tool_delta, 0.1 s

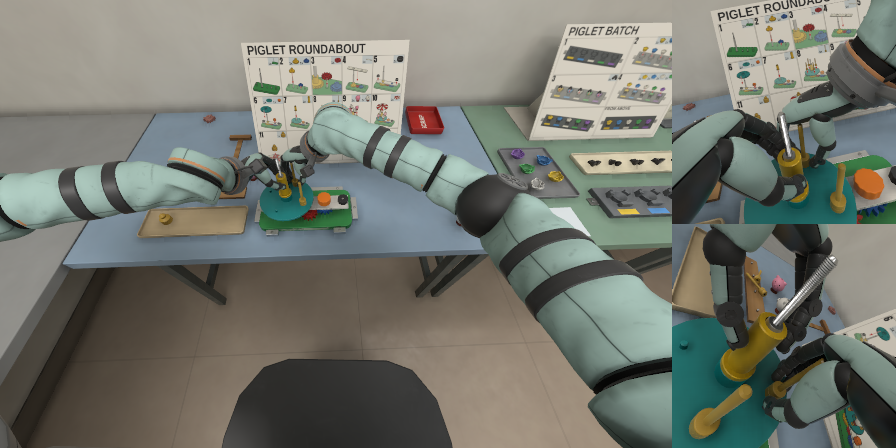R -102 445 415, -7 99 -9, -80 0 60, 15, tips 13 27 103, 20 56 105, 5 54 104. L -123 396 371, 56 82 14, 24 0 -97, 21, tips 13 -25 103, 19 -57 105, 6 -59 104. Base. Head 1 46. Camera 518, 0 84 54, 100 0 0

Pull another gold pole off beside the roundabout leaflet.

R500500500500500500485t501509495i500494498m500496498 L500500500500500500508t500506501i500498500m500499501 B500500500
